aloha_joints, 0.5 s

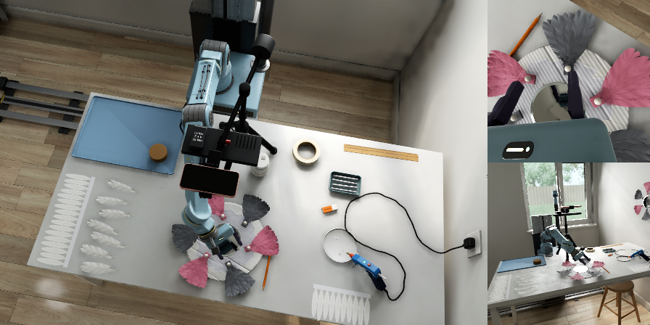R joints -2 65 14 45 -139 -43 -50, 851 194 85, 50 54 -67, 73 -69 -1, 72. Torso joints 383. Base. Camera 1147 266 1617, -40 -4 -92, -18 98 4
[-0.041, 1.131, 0.252, 0.793, -2.427, -0.751, -0.869, 1.00, 0.383, 0.000, 0.000, 0.000]

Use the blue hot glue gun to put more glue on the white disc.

[-0.025, 1.102, 0.242, 0.831, -2.428, -0.757, -0.879, 1.00, 0.383, 0.000, 0.000, 0.000]
